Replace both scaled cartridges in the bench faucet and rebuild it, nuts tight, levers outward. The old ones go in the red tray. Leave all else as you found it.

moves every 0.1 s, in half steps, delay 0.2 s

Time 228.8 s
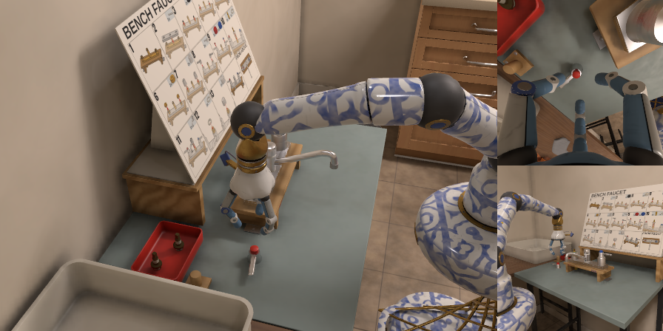C538 R502694445501600500599499516053t500466647i529517647m470517647e580614436

R502528496
R502508500
hold
hold
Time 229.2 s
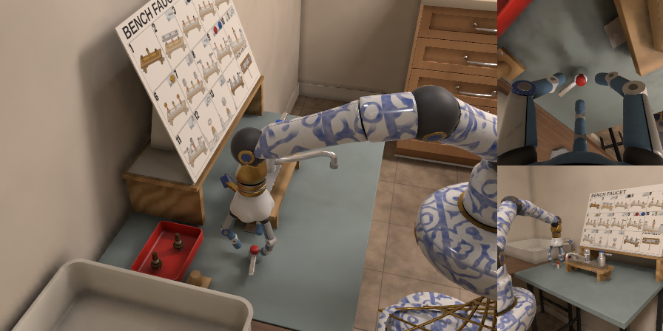C538 R501704443501600500599499517053t500466647i529517647m470517647e578619434

hold
R500522502500496500500
R502542502500494500500
R502546500
R502536500
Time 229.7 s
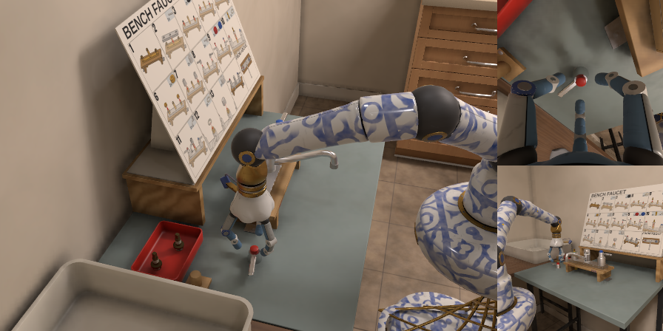C538 R501705443500600500598500518053t500466647i529517647m470517647e578619433

R502522500
hold
hold
hold
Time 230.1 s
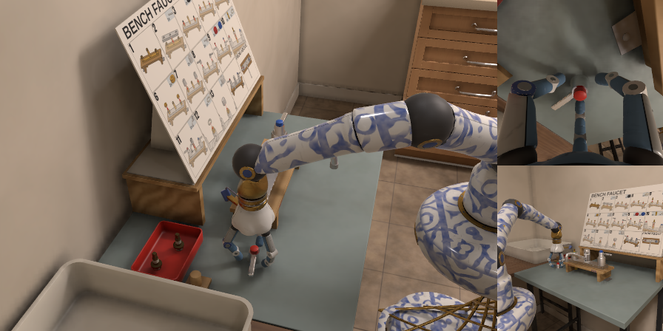C538 R502713443500600500598499520053t500466647i529517647m470517647e577622433

hold
R500502502t500505500i496497500m505498500
hold
Rt500505500m505497500
R500498500t500505500i496498500m504497500
Rt500505500i496498500m504497500
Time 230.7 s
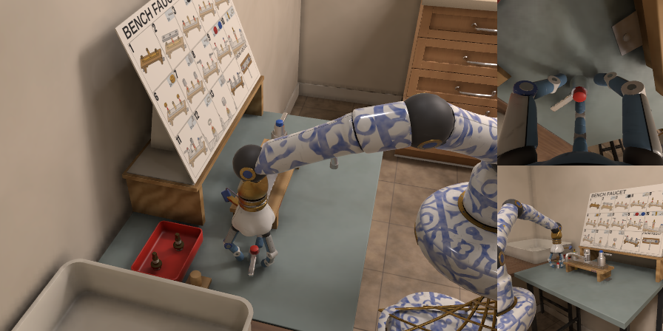C538 R502714443500600500598500520046t500469647i527516647m473516647e577622433

Rt500505500i496498500m505497500
Rt500505500i496498500m505497500
Rt500505500i496498500m505497500
Rt500505500i496498500m505497500
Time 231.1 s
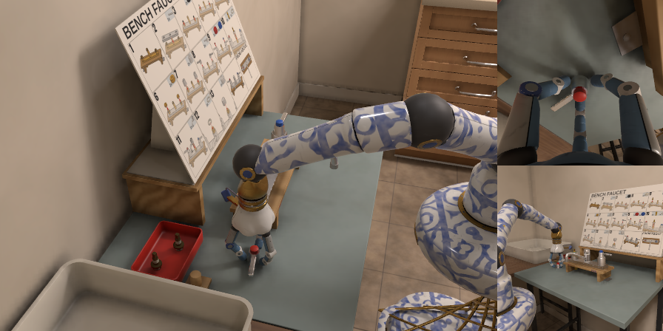C538 R502714443500600500598500520035t500475647i523513647m478513647e577622433

Rt500505500i496497500m505497500
Rt500505500i496497500m505497500
Rt500501500i496497500m501500500
Rt500502499i499500499m502499499
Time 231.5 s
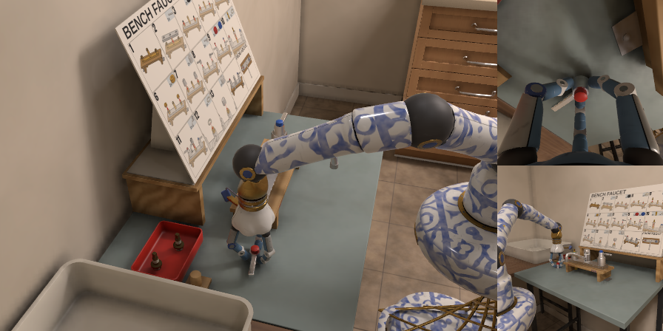C538 R502714443500600500598500520024t500481647i519511647m483510647e577622433

R500496500t500507497i492496496m510495495
R500474500500504500500t500513494i486492492m516490491
R500446502500506500500
R501422508500506500500t500511495m514491492
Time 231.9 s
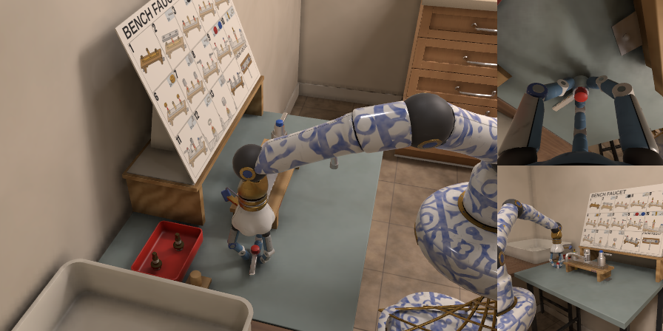C538 R502713443500600500598500520022t500482647i517510646m484509647e577622433

R499410514500508500500t500511495m515491492
R501406524500510500500t500513494i485492492m517489490
R501408532500508500500t500514493i483491491m519488489
R503414544500508500500t500515493i482490490m519488488e508478521
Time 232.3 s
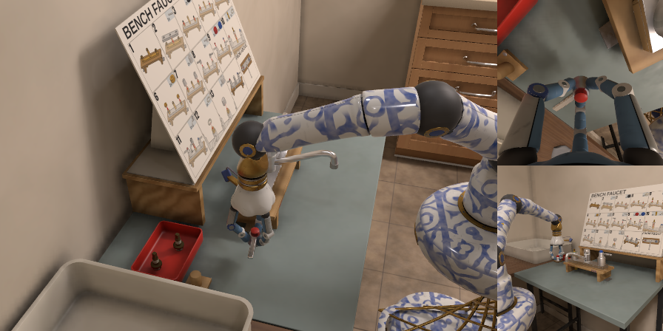C538 R502698445500600500599500515019t500483646i516509646m485509647e580616435

R504420554500508500500
R505432566500508498500
R506444578500510498500
R505462584500510500500
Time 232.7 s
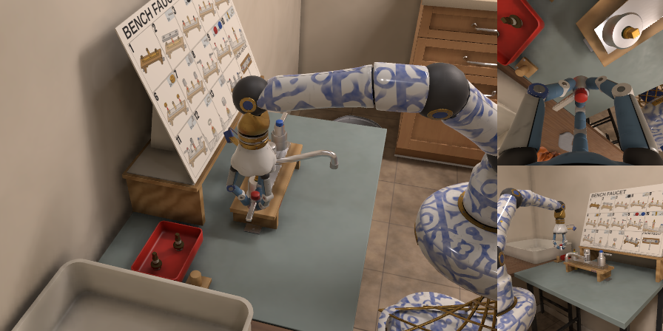C538 R503679454499600500600501508019t500483646i516509646m485509647e582610440

R507480582500508500500
R505502566500508500500
R502516542500508500500
R502514520
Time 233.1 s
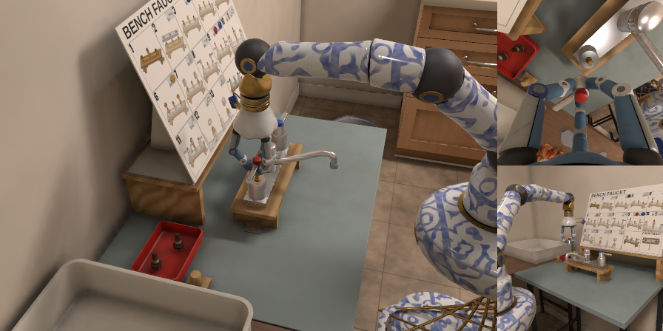C538 R504671471500600500600500501019t500484646i516509646m485509647e582608448

hold
hold
hold
R500500500
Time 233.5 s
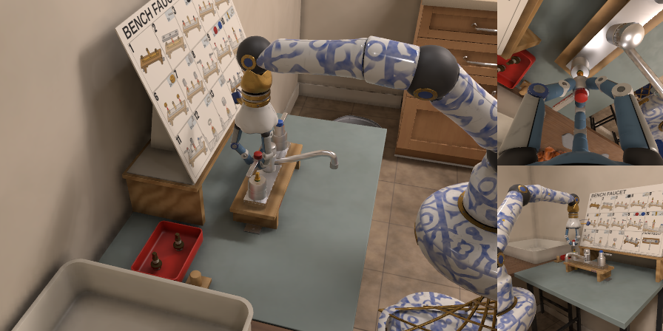C538 R504673477500600500600500498019t500484646i516509646m485509647e581608450

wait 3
R498500500496500496500
R496504502493500495500
R496510502494500497500
R498514500
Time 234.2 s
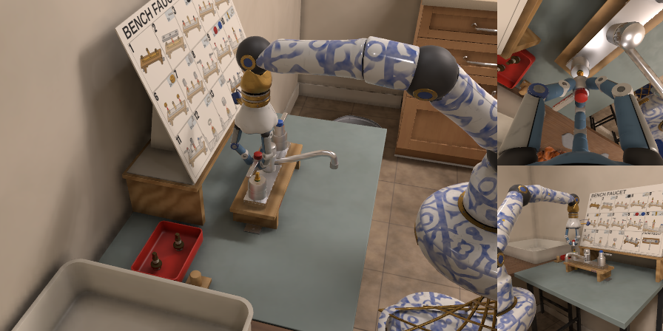C538 R504673477501600499600499498019t500484646i516509646m485509647e580609451

R500522500500500500500
R500530500
R500532500
R500530500
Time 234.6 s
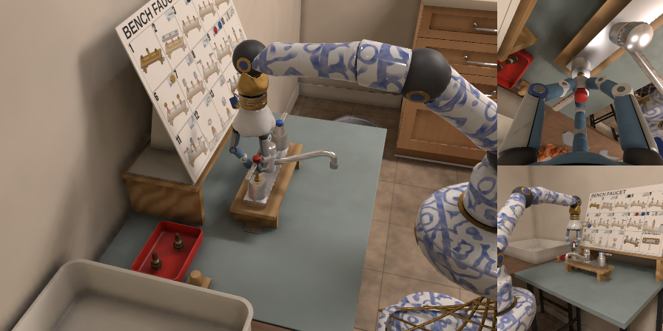C538 R504677477503600496600497498019t500484646i516509646m485509647e578610452

R502524500
R500520500i482491490m519486488
R500506500
R500500500
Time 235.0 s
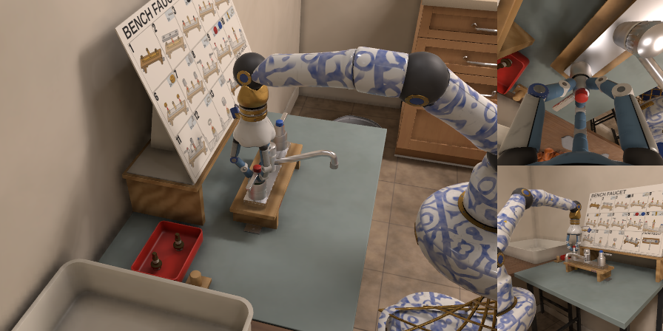C538 R504683477503600496600497498019t500484646i516509646m485509647e578612451

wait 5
R500502500t500507497i491495496m510493495
Rt500501500i499500500m501500500
Rt500499500i501500500m499500500
Rt500498500i501501500m499501500
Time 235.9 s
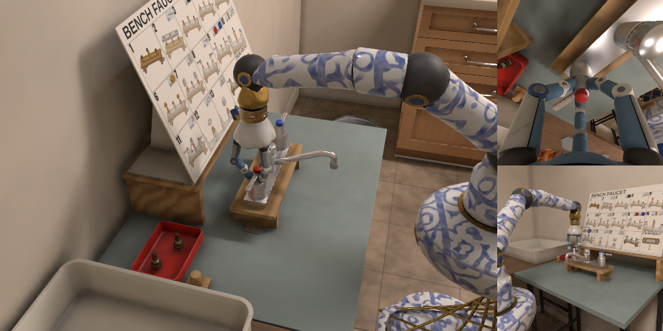C538 R504684477502600496600497498020t500483647i516510646m484509647e578612451

R500500500t500498500i502501500m498501500
Rt500497500i502501500
R500498500t500491500i508504500m492504499
R500492500t500486500i512507500m488507499
R500472500t500483500i516509500m485508499
R504450500t500482500i517509500m484509500
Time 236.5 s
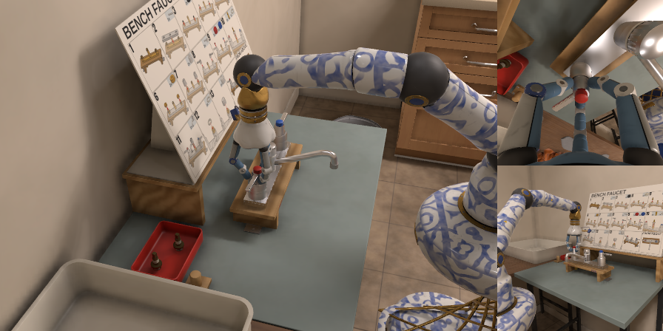C538 R504684477503600496600497498028t500478647i519512646m481511647e578612451

R518432498t500484500i515508500m486508500
R536422498502500502500i509505500
R552422497
R564428495502500500500
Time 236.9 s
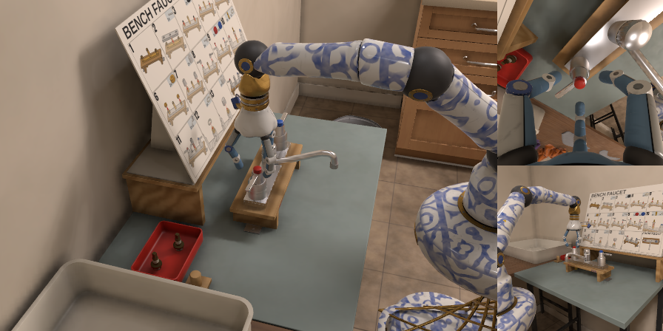C538 R505674477502600496600498498069t500457647i538522646m463521647e580608452

R568438495504500500500
R570444493504500502500e573452488
R562454494e566460493
R550468497502500500500
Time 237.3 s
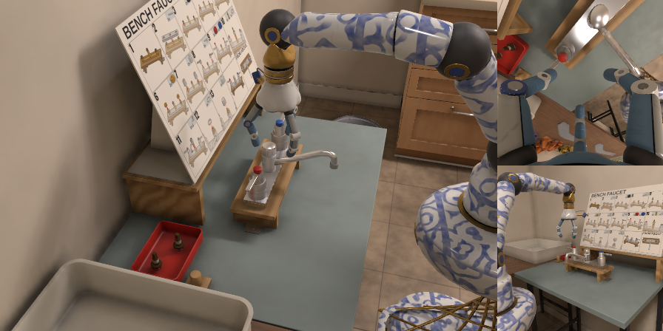C538 R518659476501600499600499498080t500452647i542524646m459524646e594596450

R528484499
hold
hold
hold
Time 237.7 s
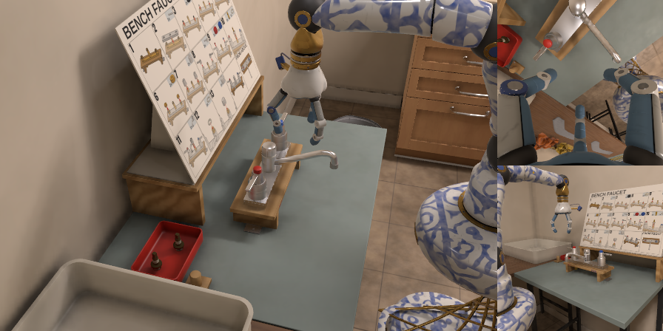C538 R529651475499600500600501497080t500452647i542524646m459524646e606589449

hold
hold
hold
hold
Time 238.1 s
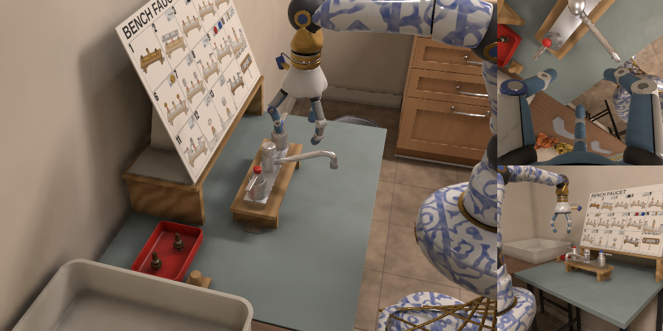C538 R529651475500600500600500497080t500452647i542524646m459524646e606589449

hold
hold
hold
hold
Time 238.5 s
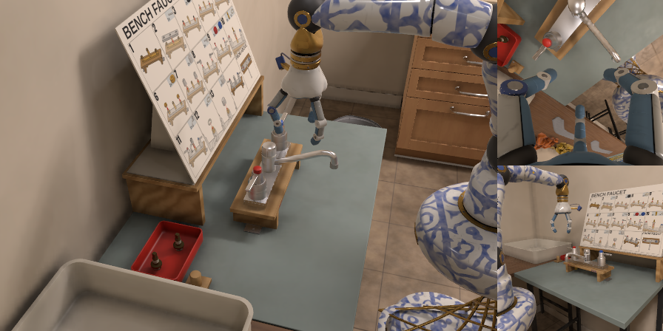C538 R529651475500600500600500497080t500452647i542524646m459524646e606590449

hold
hold
hold
hold
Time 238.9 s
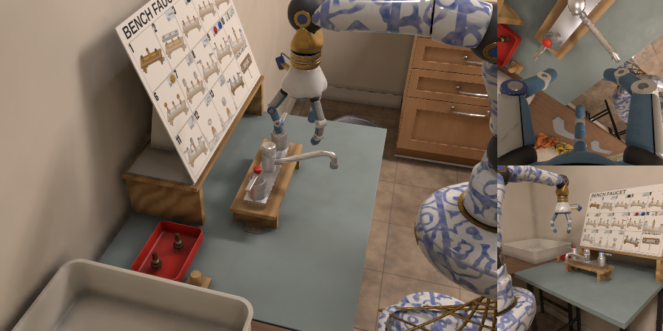C538 R529651475500600500600500497080t500452647i542524646m459524646e606590449

done
